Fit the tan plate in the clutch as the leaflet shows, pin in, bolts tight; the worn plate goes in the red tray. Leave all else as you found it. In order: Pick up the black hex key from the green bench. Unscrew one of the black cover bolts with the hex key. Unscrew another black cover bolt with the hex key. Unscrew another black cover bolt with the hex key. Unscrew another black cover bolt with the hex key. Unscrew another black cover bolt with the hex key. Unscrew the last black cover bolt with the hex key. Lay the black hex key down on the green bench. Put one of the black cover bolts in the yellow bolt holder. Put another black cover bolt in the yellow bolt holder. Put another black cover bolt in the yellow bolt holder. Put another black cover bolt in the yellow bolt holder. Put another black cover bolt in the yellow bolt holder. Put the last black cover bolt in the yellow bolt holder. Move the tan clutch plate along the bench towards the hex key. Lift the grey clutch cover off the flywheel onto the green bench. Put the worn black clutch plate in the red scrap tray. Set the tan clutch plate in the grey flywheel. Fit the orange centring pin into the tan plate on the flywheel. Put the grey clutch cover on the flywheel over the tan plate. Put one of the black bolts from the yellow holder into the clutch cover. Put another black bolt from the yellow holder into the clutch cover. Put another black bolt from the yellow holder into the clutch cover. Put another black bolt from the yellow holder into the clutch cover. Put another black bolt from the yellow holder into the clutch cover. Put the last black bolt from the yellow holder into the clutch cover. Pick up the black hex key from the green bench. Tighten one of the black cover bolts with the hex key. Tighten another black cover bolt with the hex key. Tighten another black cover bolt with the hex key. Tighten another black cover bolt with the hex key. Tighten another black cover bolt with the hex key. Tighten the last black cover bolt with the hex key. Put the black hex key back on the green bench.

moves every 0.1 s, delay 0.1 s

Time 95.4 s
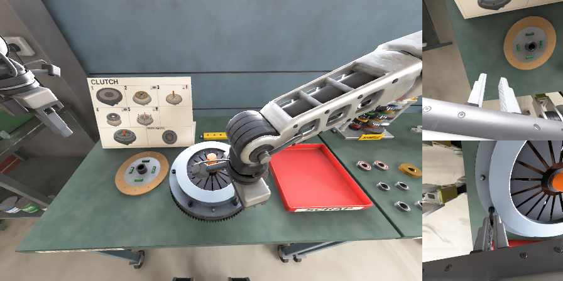C545 R518592287507600502469500595005e581511297 L395568324500600500594500465024e374532257 E500545

R500503501500488500500
R500503501500488500500
R500503500500489500500
R500503500500489500500
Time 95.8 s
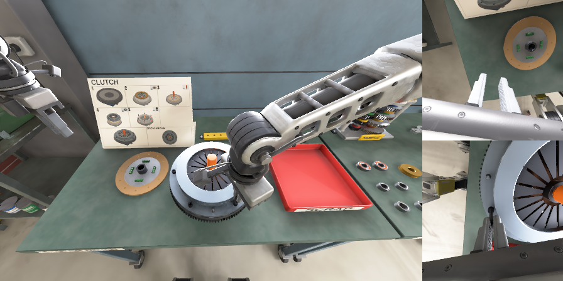C545 R518592287506600503453500589005e581511297 L395569324500600500594500465024e374532257 E500545

R500503500500488499500
R500503500499488499500
R500503500499488500500
R500503500500488500500
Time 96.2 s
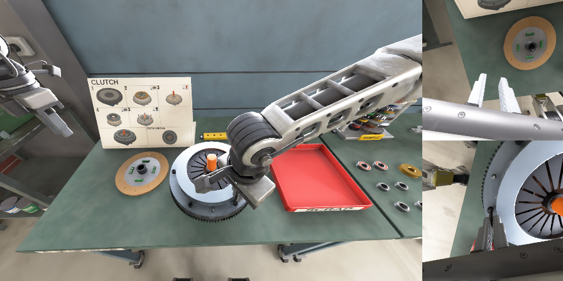C545 R518592288505600504439500579005e581511297 L395569324500600500594500465024e374532257 E500545

R500503500500488499500
R500503500499489499500
R501503499499489500500
R501503499500488500500e500498499
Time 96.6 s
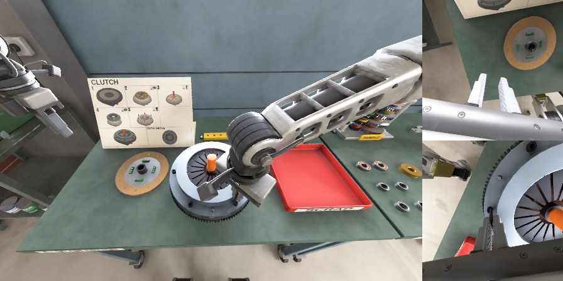C545 R517592288505600505428500569005e581512297 L395569324500600500594500465024e374532257 E500545

R500503500500488499500
R500503500500488499500
R501503500499488499500
R501503500499489500500
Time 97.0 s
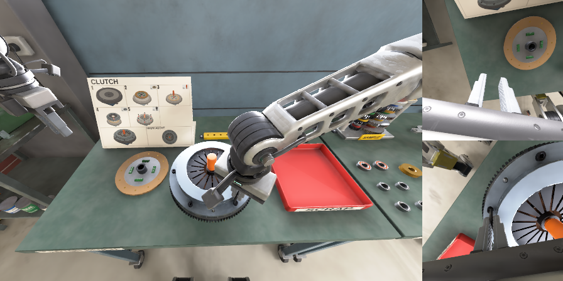C545 R517591288503600506416499554005e582511296 L395568324500600500594500465024e374532257 E500545

R501503500500489499500
R501502500500488499500
R501503500500488499500
R500503500500488500500
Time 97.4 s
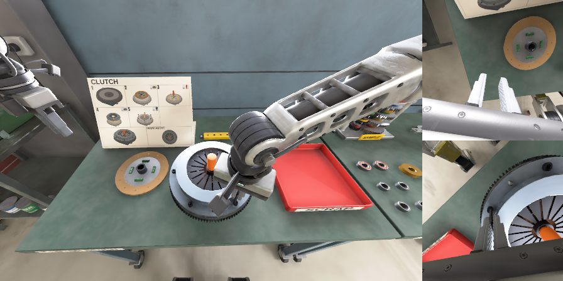C545 R517591288502600506409500541005e582511296 L395568324500600500594500465024e374532257 E500545

R500503500500488500500
R500503499500489499500
R500503499500489499500
R501503499500488499500
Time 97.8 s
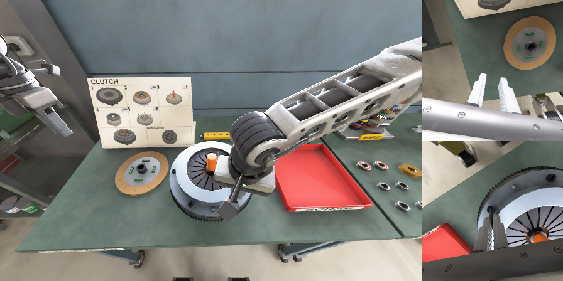C545 R516591288501600507403500523005e582511296 L395568324500600500594500465024e374532257 E500545

R501503499500488500500
R501503500499488500500
R500503500499488499500e498499501
R500503500500489499500
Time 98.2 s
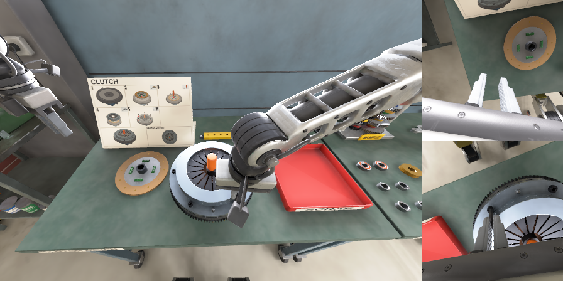C545 R516591288499600507400499505005e583511296 L395568324500600500594500465024e374531257 E500545

R500502500501489499500
R501503500500490500500
R501503500500496500500
R502503500500504499500
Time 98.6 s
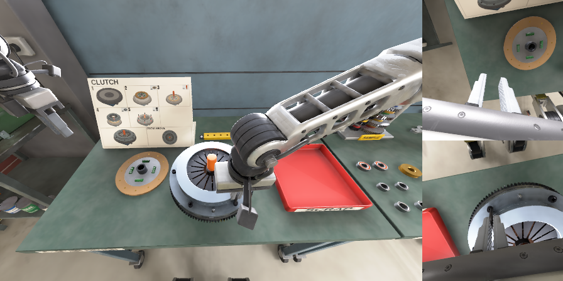C545 R516592288498600507400499491005e583512296 L395569324500600500594500465024e374532257 E500545

hold
hold
hold
R501498500
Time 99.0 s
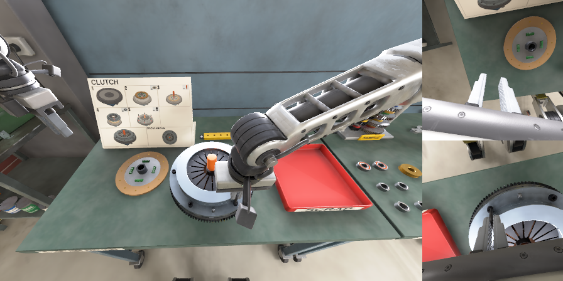C545 R516592288499600507400500495005e583512296 L395569324500600500594500465024e374532257 E500545

R502494499500504500500
R502495499496521500500
R502499499493539501500e504500498
R503501499495547501500
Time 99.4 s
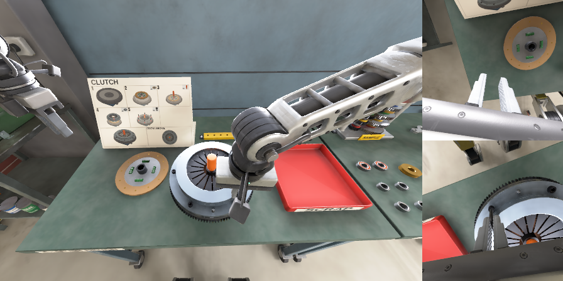C545 R516590288500600501403500526005e584511296 L395568324500600500594500465024e374532257 E500545

R503500498499549500500
R503500497500549500500
R502501498500549500500e500497499
R502501498500549500500
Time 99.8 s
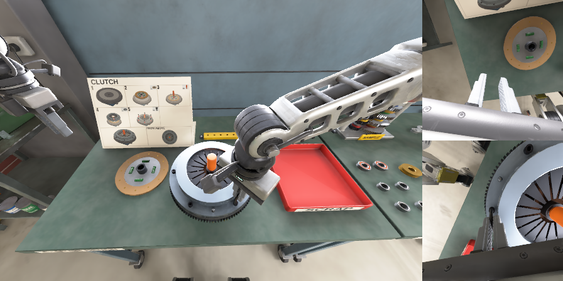C545 R518590287500600500446500584005e585510295 L395568324500600500594500465024e374532257 E500545

R501501497500549500500
R500501496500549500500e498495499
R500501497500546500500
R500500498500528499500
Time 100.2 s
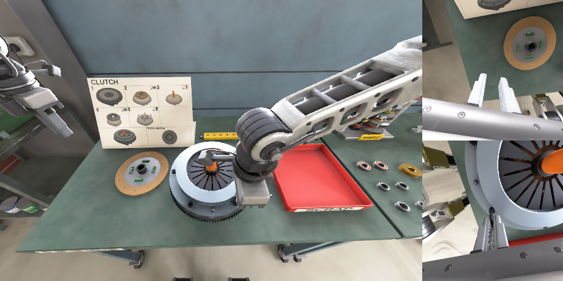C545 R518591286500600500507500600005e584509295 L395568324500600500594500465024e374532257 E500545

R500500499500510500500
R500500500
hold
hold
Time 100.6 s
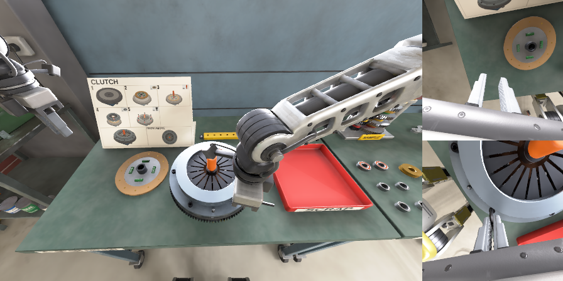C545 R518591285500600500524500597005e584509295 L395568324500600500594500465024e374532257 E500545

R500502500
R500503500
R500502500500499499500
R500501501500497499500
R500501501500497500500
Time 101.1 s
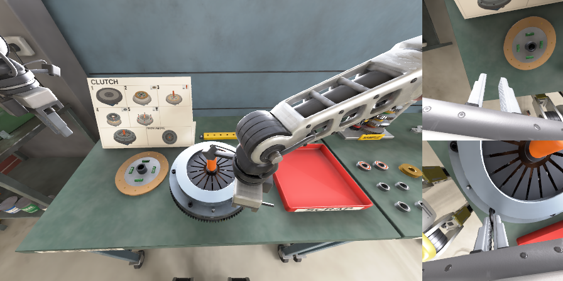C545 R518591285500600500524500597005e584509295 L395568324500600500594500465024e374532257 E500545

R500500500500497500500
R500500499500497500500
R500500499500497500500
R501500500500497500500
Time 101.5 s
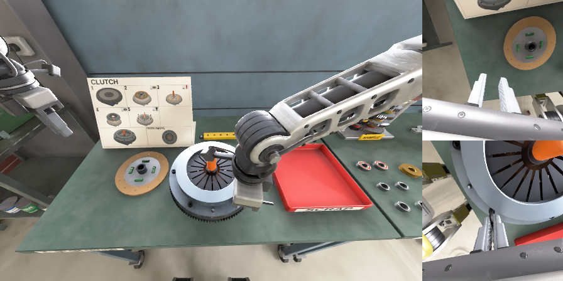C545 R518591285501600500518500598005e584509295 L395568324500600500594500465024e374532257 E500545

R501500501500497500500
hold
R500500500500499500500
R500500500
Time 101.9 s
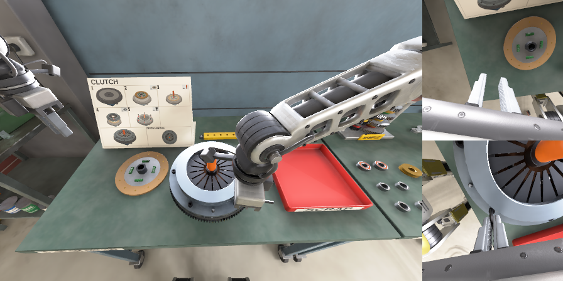C545 R518591286500600500515500599005e584509295 L395568324500600500594500465024e374532257 E500545

R500500500500499500500
hold
R500500501500499500500
R500500501500498500500
